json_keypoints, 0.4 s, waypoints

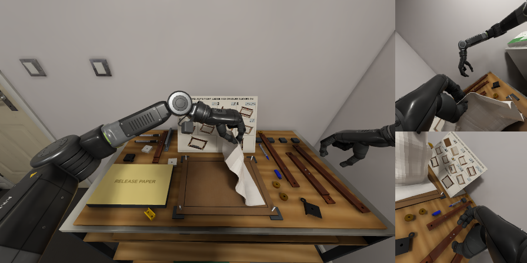R 454 -480 185, 0 0 -100, 90 44 0, 40, tips 15 19 125, 24 74 126, 6 74 125, -10 40 66, -22 39 60. L 474 -137 252, -1 -50 -87, 1 87 -50, 0, tips 15 -35 123, 23 -46 123, 6 -44 123, -10 -43 56, -22 -41 51. Base. Head 0 30. Camera 136 -3 531, 81 0 -59, 0 -100 0
{"right": {"points": [453.6, -480.4, 304.7, 427.1, -493.5, 184.6, 480.6, -467.1, 184.8], "thumb": [14.9, 19.3, 124.5], "index": [23.7, 74.1, 125.5], "middle": [6.0, 73.9, 125.3], "ring": [-9.9, 40.1, 65.9], "little": [-21.6, 39.5, 59.5]}, "left": {"points": [474.9, -77.8, 356.7, 474.3, -128.6, 247.5, 474.1, -146.0, 257.4], "thumb": [15.3, -35.0, 122.7], "index": [22.5, -45.7, 123.1], "middle": [5.8, -43.6, 122.9], "ring": [-10.3, -42.8, 56.2], "little": [-21.8, -41.4, 50.7]}, "base": [0.0, 0.0, 0.000], "head": [-0.002, 0.523]}

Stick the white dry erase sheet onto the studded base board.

{"right": {"points": [453.4, -480.1, 304.8, 426.7, -493.4, 184.7, 480.7, -466.8, 184.9], "thumb": [14.7, 19.3, 124.6], "index": [23.7, 73.9, 125.6], "middle": [6.0, 74.0, 125.4], "ring": [-9.7, 40.1, 66.2], "little": [-21.1, 39.7, 59.7]}, "left": {"points": [478.2, -90.9, 363.2, 475.8, -141.4, 253.9, 475.1, -158.8, 263.8], "thumb": [15.7, -65.7, 108.3], "index": [17.6, -30.3, 114.2], "middle": [2.9, -25.9, 109.0], "ring": [-10.4, -43.0, 56.1], "little": [-21.4, -41.3, 50.7]}, "head": [-0.003, 0.522]}
